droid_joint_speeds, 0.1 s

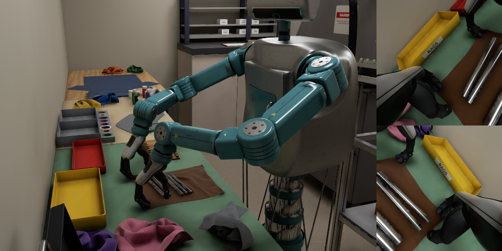R joints 66 22 -73 77 51 -72 37, 539 -104 24, -29 -8 -95, 92 26 -30, 46, tips 14 17 124, 21 77 126, 4 78 126. L joints 68 26 -79 84 50 -74 55, 521 109 24, -30 2 -95, -95 8 30, 46, tips 15 -17 124, 21 -77 125, 4 -78 125. Torso joints 341. Base. Camera 712 1114 589, -27 -91 -31, -96 28 0

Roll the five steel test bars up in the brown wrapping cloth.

[0.02, -0.03, 0.01, -0.09, 0.02, 0.02, -0.06, 0.48, 0.000, 0.000, 0.000, 0.000, 0.000, 0.000, 0.000, 0.000, 0.000, 0.01, -0.01, 0.01, -0.04, 0.01, 0.01, -0.03, 0.47, 0.000, 0.000, 0.000, 0.000, 0.000, 0.000, 0.000, 0.000, 0.000, 0.000, 0.000, 0.000, 0.00]
